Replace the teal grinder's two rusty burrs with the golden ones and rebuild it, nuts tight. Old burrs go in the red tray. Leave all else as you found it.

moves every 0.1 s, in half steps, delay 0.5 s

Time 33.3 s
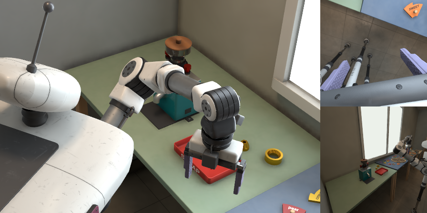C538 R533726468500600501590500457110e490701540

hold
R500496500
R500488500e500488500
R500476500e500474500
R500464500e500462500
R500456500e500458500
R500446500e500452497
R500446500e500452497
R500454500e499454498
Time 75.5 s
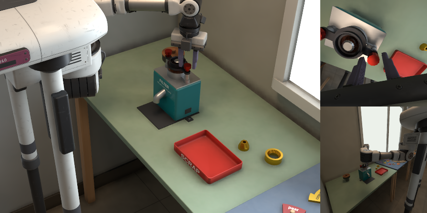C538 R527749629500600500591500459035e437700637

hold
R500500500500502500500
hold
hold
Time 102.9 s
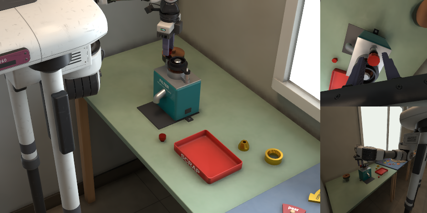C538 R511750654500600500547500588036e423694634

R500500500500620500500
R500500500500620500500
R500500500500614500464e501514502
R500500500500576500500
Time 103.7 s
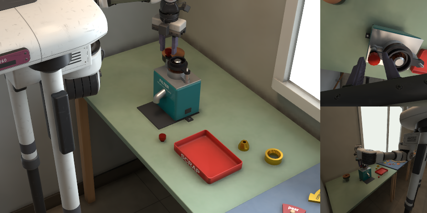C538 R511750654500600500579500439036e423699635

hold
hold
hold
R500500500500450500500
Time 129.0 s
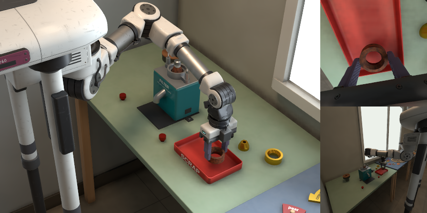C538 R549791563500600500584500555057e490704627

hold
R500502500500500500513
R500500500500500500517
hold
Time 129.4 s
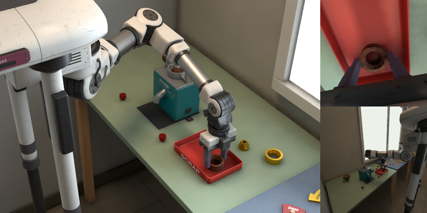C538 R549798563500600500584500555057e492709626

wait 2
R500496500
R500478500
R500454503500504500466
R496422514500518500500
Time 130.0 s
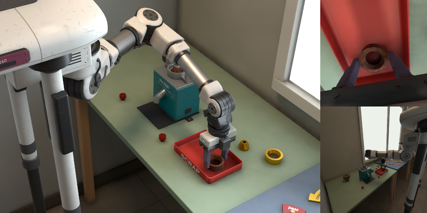C538 R549798563500600500584500555069e492709626

R490398528500534500500
R480390553500548500500
R473396575500558500500e417446527
R467408593500566500500
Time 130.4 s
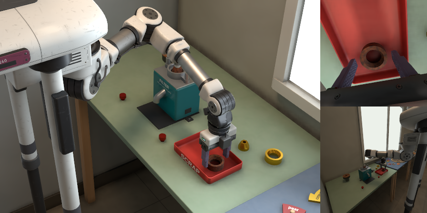C538 R549795563500600500584500554074e492708626

R462418602501572502500
R458428609501576502500
R457436615501578502500
R457446618500578500500
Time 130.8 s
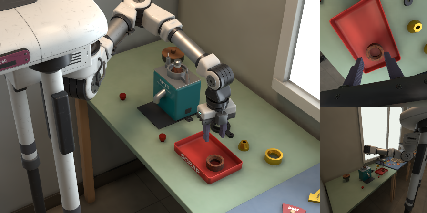C538 R546775571500600500595500530040e483695630

R456452619500576500500
R454460623501574502500
R454466623501570502500
R454478623501564502500
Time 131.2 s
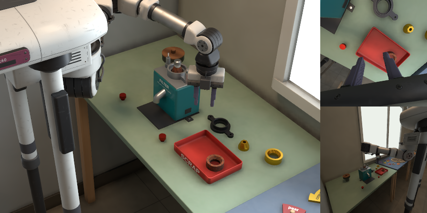C538 R539759589500600500599500485040e462688635

R454488618501556502500
R464508593501544502500
R478526562500530500500
R490536531
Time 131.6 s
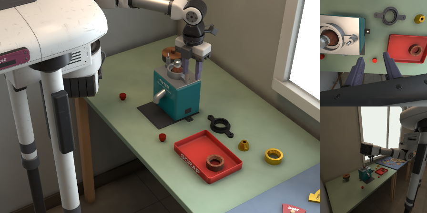C538 R528748618500600500572500431040e441688636

R497536508503504500500
R500524500
hold
hold
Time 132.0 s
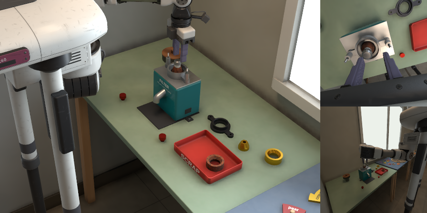C538 R521746638500600499545499411040e430691635

hold
R502502499500500500476
R500506497500500500460
hold
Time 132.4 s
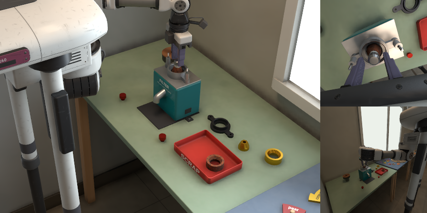C538 R519753642500600500539500408040e429695636

hold
hold
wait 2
R500500500499492498500
R500500500499452498500
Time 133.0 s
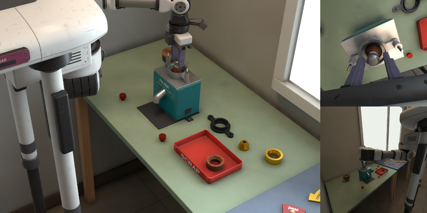C538 R519754641500600500539500408038e429695636

R500500500500408500500
R500500500500384500500
R500500500500380500500
R500500500500380500500
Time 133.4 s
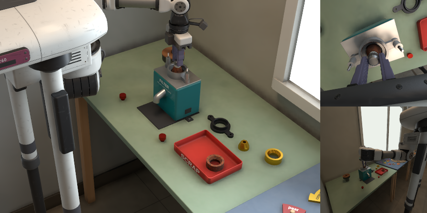C538 R519754641500600500539500408024e429695636

R500500500500380500500
R500500500500380500500
R500500500499378498500
R500500500499378498500
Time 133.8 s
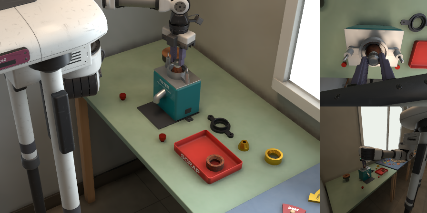C538 R519754641500600500574500433024e429693635

R500500500500380500500
R500500500500380500500
R500500500500380500500
R500500500500380500500
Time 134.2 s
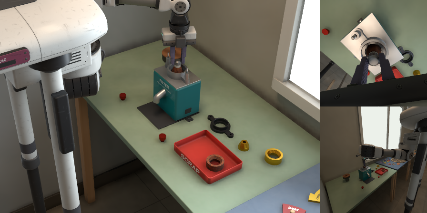C538 R519754641499600500597500524024e429689635

R500500500500380500500
R500500500500380500500
R500500500500380500500
R500500500500380500500e500502500
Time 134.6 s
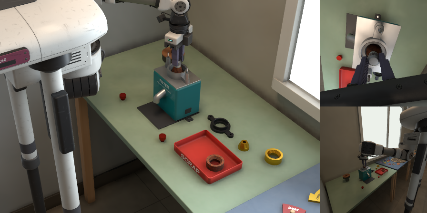C538 R519753641500600500544500590024e430685634

R500500500500380500500e497512503
R500500500500380500500
R500500500500380500500e498504501
R500500500500380500500
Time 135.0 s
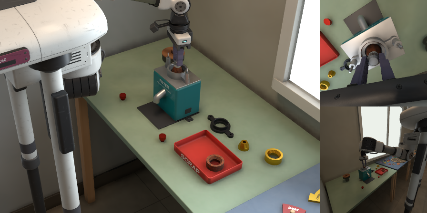C538 R519753641500600500460500591024e431679632

R500500500499380498500e502494499
R500500500499380498500e497508503
R500500500500388500511
R500500500500424500500e500502500
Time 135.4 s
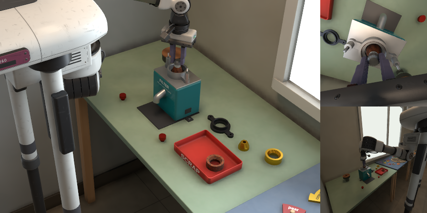C538 R519753642500600500404500528024e431678632

R500500500500466500500
R500500500500490500500
hold
hold
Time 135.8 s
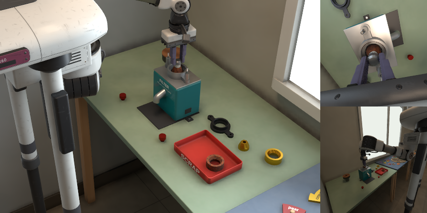C538 R519753642500600500416500445024e431679632

hold
hold
R500500500500548500500
R500500500500598500500
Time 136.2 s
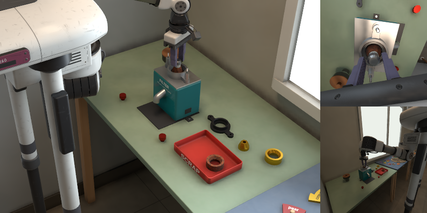C538 R519753642500600500441500420035e431679632

R500502500500618500500
R500502500500620500500
R500500500500620500500
R500500500500620500500
R500500500500620500500e498532507
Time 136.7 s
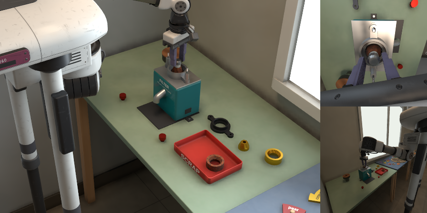C538 R519753641500600500424500435035e431680632

R500500500500620500500
R500500500500620500500
R500500500500620500500
R502500499500620500500
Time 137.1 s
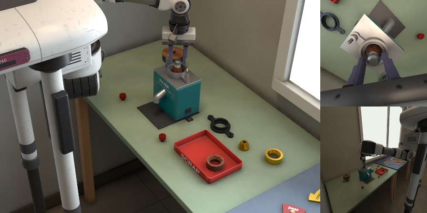C538 R519753641500600500401500516035e430685634

R500500500500620500500
R500500500500620500500
R500500500500620500500
R500500500500620500500
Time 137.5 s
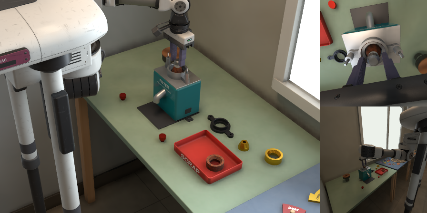C538 R519753642500600500448500586035e429690635

R500500500500620500500
R500500500500620500500
R500500500500620500500e503522503
R500500500500620500500
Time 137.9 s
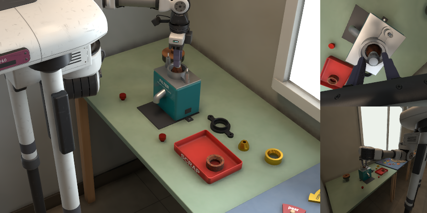C538 R519753642500600500521500598035e429694635

R500502500500620500500
R500500500500620500500
R500500500500620500500
R500500500500620500500
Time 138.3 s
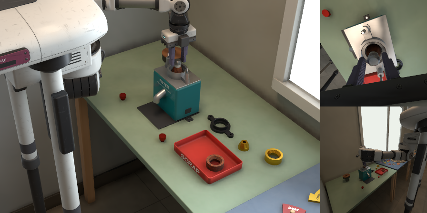C538 R519753641500600500593500537035e429696636

R500500500500612500465
R500500500500574500500
R500500500500534500500
hold
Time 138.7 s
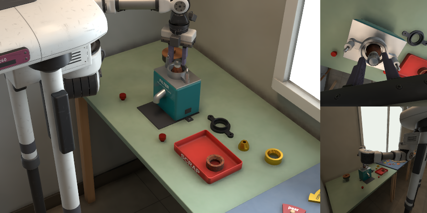C538 R519753641500600499588500453035e429700636

hold
hold
hold
hold
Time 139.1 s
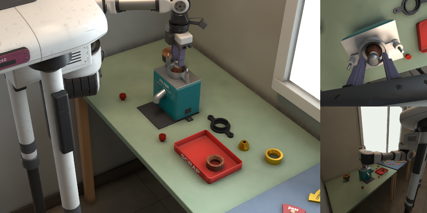C538 R519753642500600499541500409030e429701636

R500500500500452500500
R500500500500404500500
R500500500500382500500
R500500500500380500500e500498500
R500500500500380500500
R500500500500380500500
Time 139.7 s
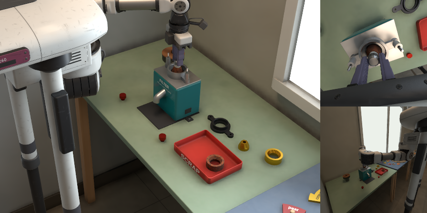C538 R519753642500600499542500409024e429701636

R500500500500380500500
R500500500500380500500
R500500500500380500500
R500500500498380501500
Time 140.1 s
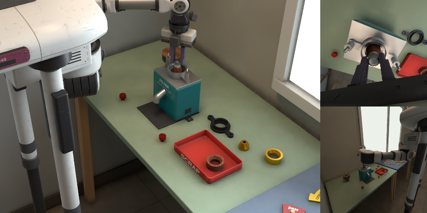C538 R519753642500600500596500471024e429700636

R500500500498380501500
R500500500500380500500
R500500500500380500500
R500500500500380500500
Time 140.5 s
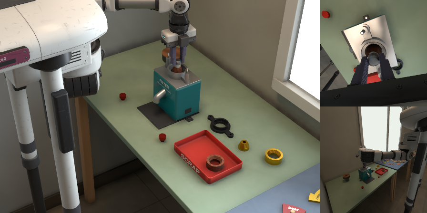C538 R519753642500600500589500545024e429698636

R500500500500380500500
R500500500500380500500
R500500500500380500500
R500500500500380500500
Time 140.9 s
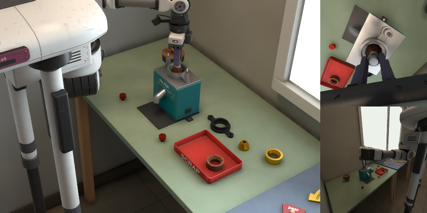C538 R519753641500600500513500599024e429694636

R500500500500380500500
R500500500500380500500
R500500500500380500500
R500500500499380498500
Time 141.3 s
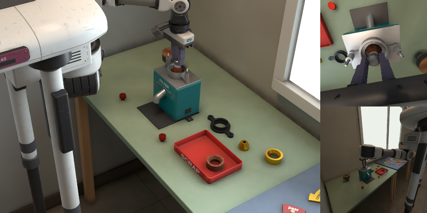C538 R519753641500600500433500574024e429690635

R500500500499380498500
R500500500500386500512
R500500500500424500500
R500500500500466500500
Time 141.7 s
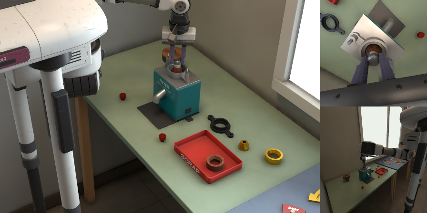C538 R519753641500600500400500497024e430686634

hold
hold
R500500500500500500500
hold
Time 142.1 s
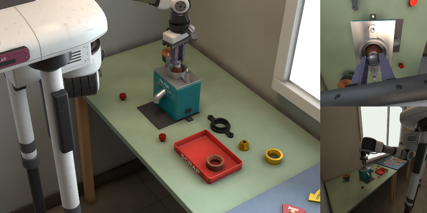C538 R519753641500600500434500425025e430680633

hold
R500500500500548500500
R500500500500596500500
R500500500500618500500
R500500500500620500500
R500500500500620500500e497530505
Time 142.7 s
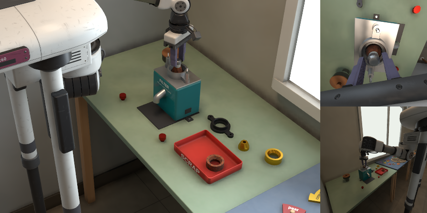C538 R519753641500600500440500420036e431679633

R500500500500620500500
R500500500500620500500
R500500500500620500500
R500500500500620500500
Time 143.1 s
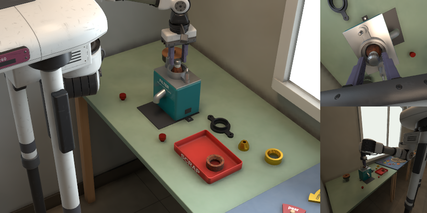C538 R519753641500600500407500462036e430682633

R501500502500620500500
R500500500500620500500
R499500498500620500500
R500500500500620500500
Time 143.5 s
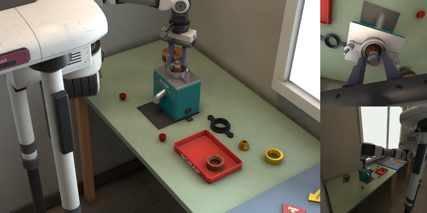C538 R519753641500600500411500546036e429688634

R500500500500620500500e497522503
R500502500500620500500
R500500500500620500500
R500500500500620500500
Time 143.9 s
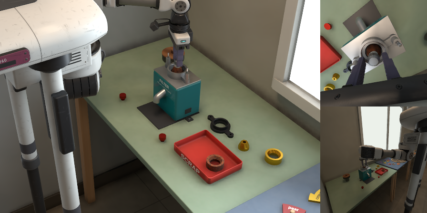C538 R519753641499600500478500598036e429692635

R500500500500620500500
R500500500500620500500
R500500500500620500500
R500500500500620500500
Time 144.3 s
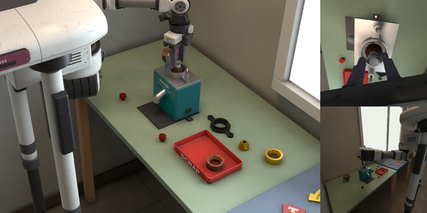C538 R519753641500600500569500573036e429696636

R500500500500620500500
R500500500500620500500e501514502
R500500500500614500464
R500500500500576500500
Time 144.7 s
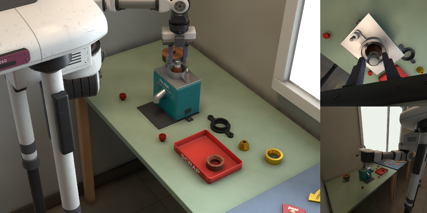C538 R519753641500600500600500505036e429698636

R500500500500534500500
hold
hold
hold
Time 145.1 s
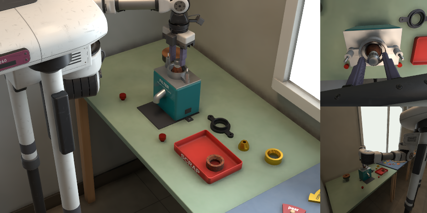C538 R519753641500600500569500427036e429701636

hold
hold
hold
R500500500500452500500
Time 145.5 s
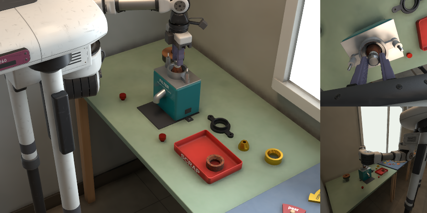C538 R519753641500600500539500408025e429702636

R500500500501404502500
R500500500501382502500
R500500500500380500500e500496500
R500500500500380500500
R500500500500380500500
R500500500500380500500
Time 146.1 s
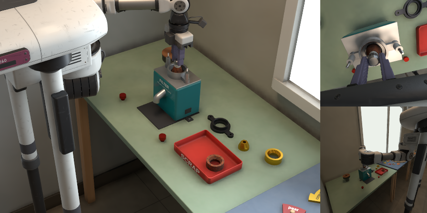C538 R519753641500600500550500413025e429701636

R500500500500380500500
R500500500500380500500
R500500500500380500500
R500500500500380500500
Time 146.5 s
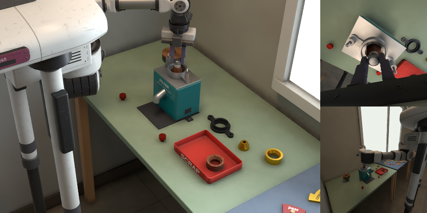C538 R519753641500600500600500492025e429700636

R500500500500380500500
R500500500500380500500
R500500500500380500500
R500500500500380500500
